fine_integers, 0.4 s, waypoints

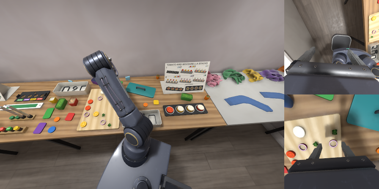R 426 -526 867, -1 0 -100, -93 -36 1, 66. L 335 270 1249, 0 0 -100, 0 -100 0, 110. Base. Head -70 52. Camera -2 -71 1524, 21 -58 -79, -94 -34 0
42560,-52609,86670,25828,-17812,-80,6560,33527,27047,124886,-31413,2,12,11000,0,0,0,-12243,9068

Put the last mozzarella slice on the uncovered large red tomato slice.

56100,-51443,83172,25854,-17811,-11,6560,33515,27030,124862,-31418,4,18,11000,3,6,1,-12223,9057
